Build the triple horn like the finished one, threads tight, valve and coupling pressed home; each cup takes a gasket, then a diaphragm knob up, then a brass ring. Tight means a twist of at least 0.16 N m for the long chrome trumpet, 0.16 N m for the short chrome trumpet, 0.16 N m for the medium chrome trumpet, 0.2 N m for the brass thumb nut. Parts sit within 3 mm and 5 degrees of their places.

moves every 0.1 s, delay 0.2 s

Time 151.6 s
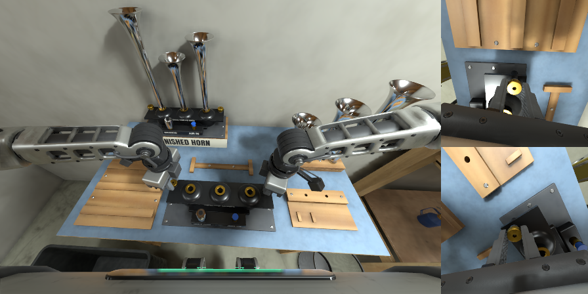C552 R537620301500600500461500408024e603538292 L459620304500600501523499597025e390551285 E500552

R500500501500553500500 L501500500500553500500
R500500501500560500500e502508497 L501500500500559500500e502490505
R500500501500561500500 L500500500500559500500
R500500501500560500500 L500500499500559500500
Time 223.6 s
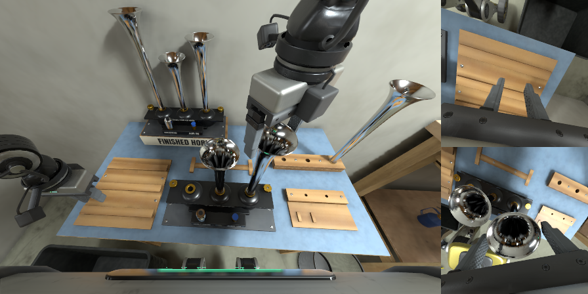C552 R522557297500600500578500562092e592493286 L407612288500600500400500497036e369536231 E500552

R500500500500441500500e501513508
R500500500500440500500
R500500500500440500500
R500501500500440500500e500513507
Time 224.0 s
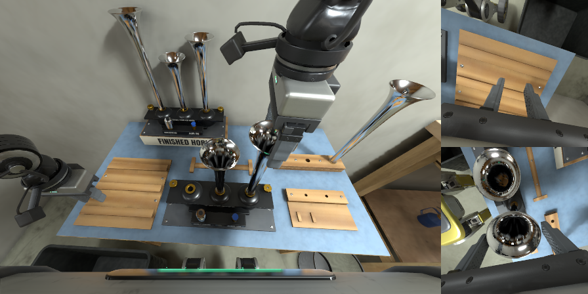C552 R522557297500600500504500600092e593499290 L407612288500600500400500497036e369536231 E500552

R500500500500441500500
R500500499500441500500
R500500500500441500500e499513506
R500500500500440500500
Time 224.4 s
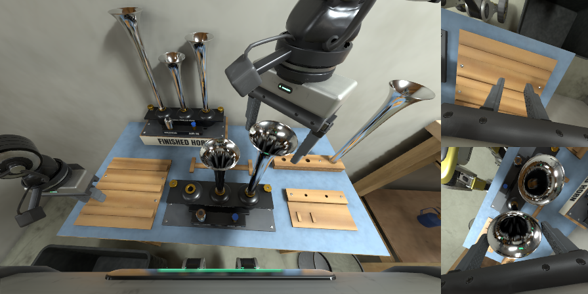C552 R522557297500600500426500567092e594505293 L407613288500600500400500497036e369536231 E500552

R500500500500440499500
R500501500500440499500e498511506
R500501500500441500500
R500500500500441500500
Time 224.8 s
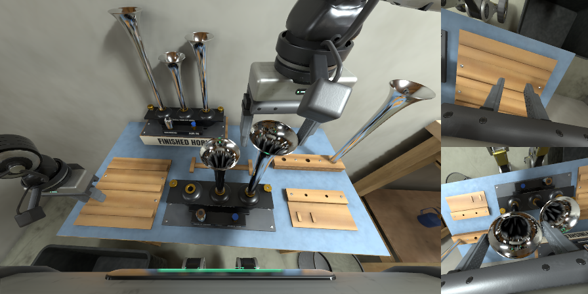C552 R522557297500600500401500486092e593511296 L407612288500600500400500497036e369536231 E500552

R500500500500444500500
R500500500500464500500e497507503
R500500500500487500497
hold
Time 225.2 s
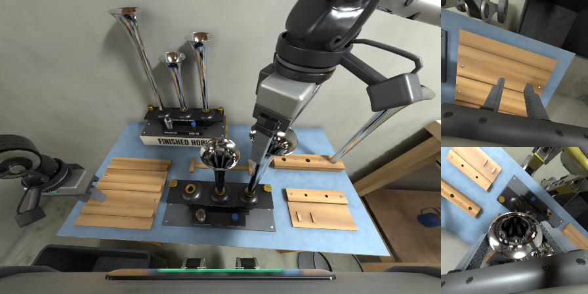C552 R522557297500600500442500419092e593517298 L407612288500600500400500497036e369536231 E500552

R500500500500500500497
hold
R500500500500500500497
hold
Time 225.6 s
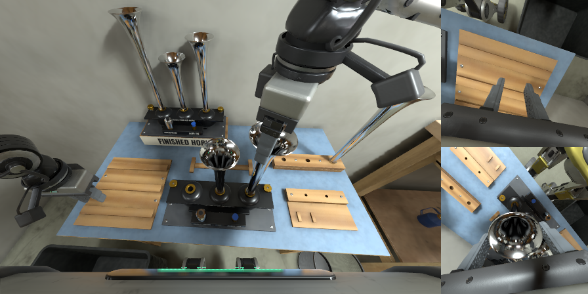C552 R522557297500600500446500416086e592517298 L407612288500600500400500497036e369536231 E500552

R500500500500500500497
hold
R500500500500500500497
hold
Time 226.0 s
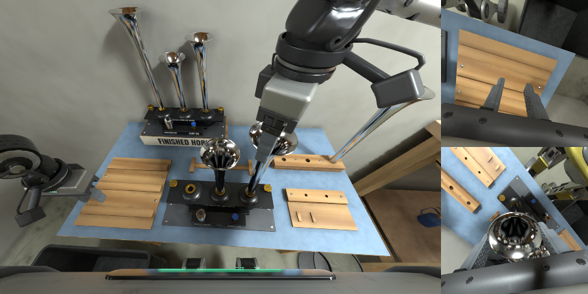C552 R522557297500600500446500416080e593517298 L407612288500600500400500497036e369536231 E500552

R500500501500504500497
R500500501500525500500
R500500501500547500500e502488495
R500500501500558500500
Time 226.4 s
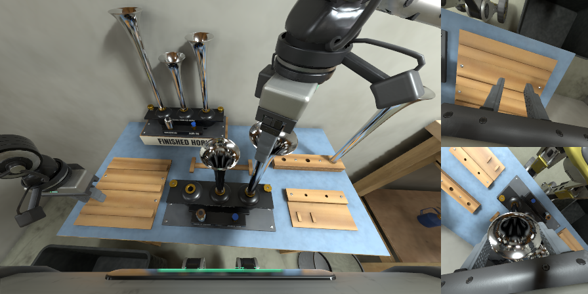C552 R522557297500600500441500419079e592517298 L407612289500600500400500497036e369536231 E500552

R501500501500560500500
R501500501500560500500e502486494
R501500501500560500500
R501500501500560500500
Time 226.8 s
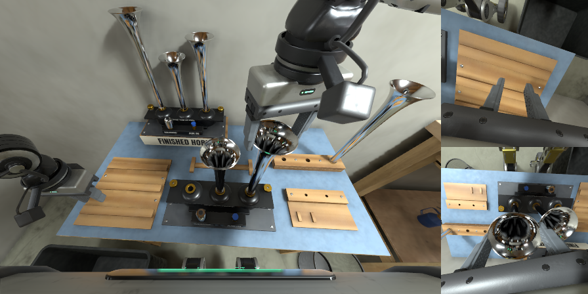C551 R522557297500600500401500488079e593512297 L407612289500600500400500497036e369536231 E500552

R501500501500561500500e501486493
R501500501500561500500
R501500501500560500500
R501500501500560500500e500485492
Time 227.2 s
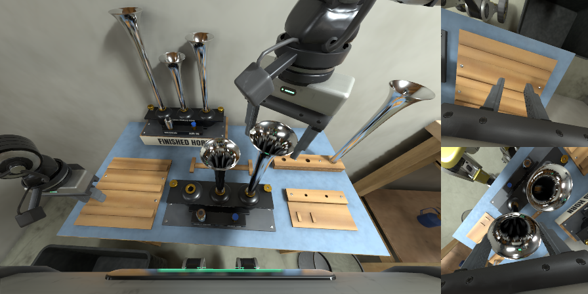C552 R521558297500600500427500568079e594507294 L407613288500600500400500497036e369536231 E500552

R501500501500561500500
R502500501500561499500
R502501501500560499500e498484491
R502501500500560499500
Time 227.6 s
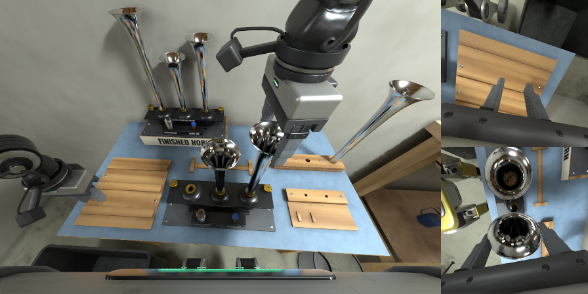C551 R521558297500600500505500600079e594501291 L407613289500600500400500497036e369536231 E500552

R501501500501560500500
R501501500500560499500e496483490
R501501500500560499500
R501501500500560499500
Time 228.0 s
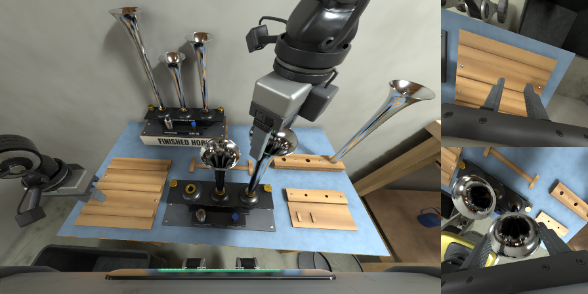C552 R521558297499600500579500561079e593495287 L407613288500600500400500497036e369536231 E500552

R501501500500560499500
R501501500500560499500e493481487
R501501500500560499500
R501501500500560499500
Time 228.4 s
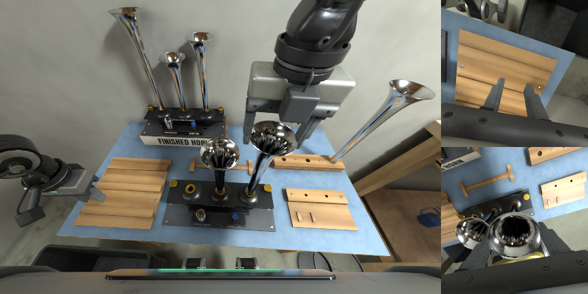C552 R521558297500600500598500478079e591488283 L407612288500600500400500497036e369536231 E500552

R501501500500559499500
R501501500500559499500e486479484
R501501500500556499500
R500501500500536499500
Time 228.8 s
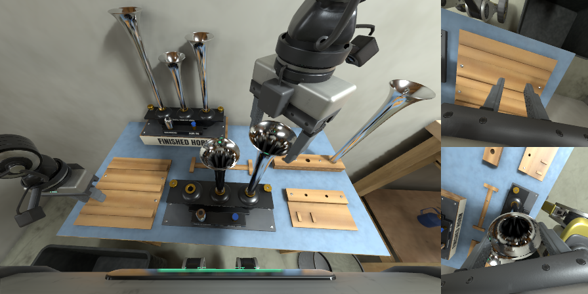C552 R522558297499600500546500411079e588480277 L407612288500600500400500497036e369536231 E500552

hold
hold
hold
R500500500500499500513
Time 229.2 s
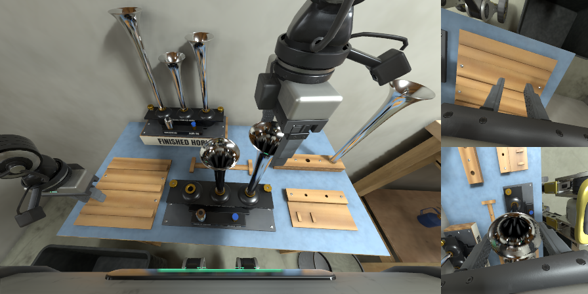C552 R522558297500600500505500400079e584475273 L407612288500600500400500497036e369536231 E500552

hold
R500500501
hold
R500500500500488500500
R500500500500467500500
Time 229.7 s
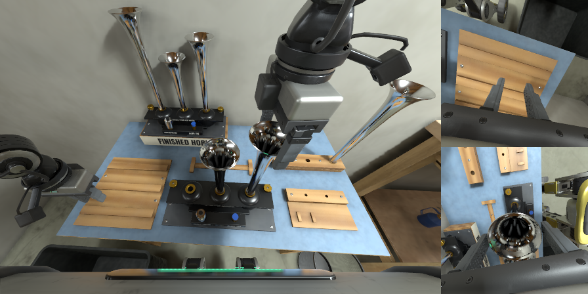C552 R522558297500600500505500400092e584475273 L407612288500600500400500497036e369536231 E500552

R500500500500452500500
R500500500500447500500
R500500500500447500500
R500500500500447500500
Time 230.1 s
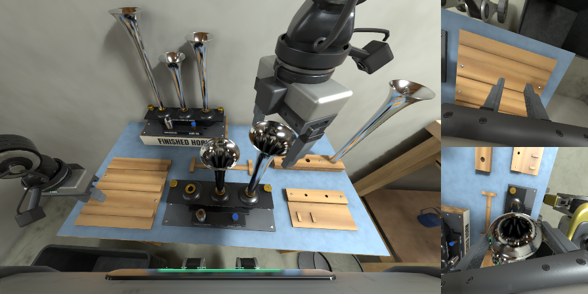C552 R522558297500600500544500410092e587479276 L407612288500600500400500497036e369536231 E500552

R500500500500446500500e506514511
R500500500500446500500
R499500500500446500500
R500500500500447500500
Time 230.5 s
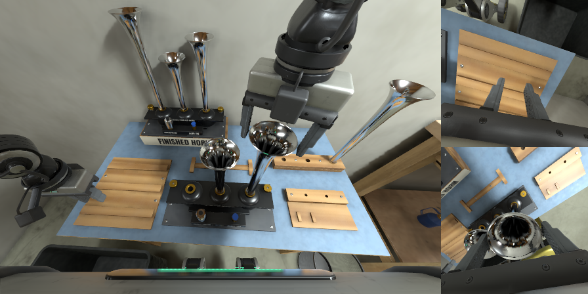C552 R522558297500600500595500468092e590486282 L407612288500600500400500497036e369536231 E500552

R500500500500447500500e503513508
R500500500500446500500
R500500500500446500500
R500500500500446500500
